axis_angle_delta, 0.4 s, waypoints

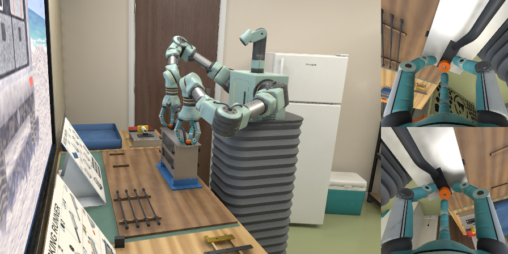R 409 -141 232, -1 0 -100, 61 -80 0, 38, tips 0 -27 146, 23 13 147, -23 13 147. L 405 153 230, 0 0 -100, -54 -84 0, 38, tips 0 27 147, 24 -13 147, -24 -14 147. Base. Camera 814 1435 611, -30 -92 -23, -95 30 4

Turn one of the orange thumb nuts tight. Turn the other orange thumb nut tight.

right position: 0.1 0.0 0.0; rotation: 0.00 0.00 1.00 56.5; gripper: 3.8; thumb: 0.0 0.1 0.0; index: 0.0 0.0 0.0; middle: 0.0 0.0 0.0
left position: -0.1 -0.1 0.0; rotation: 0.00 0.00 1.00 56.5; thumb: 0.0 0.0 0.0; index: 0.0 0.0 0.0; middle: 0.0 -0.1 0.0
base: 0.0 0.0 0.1
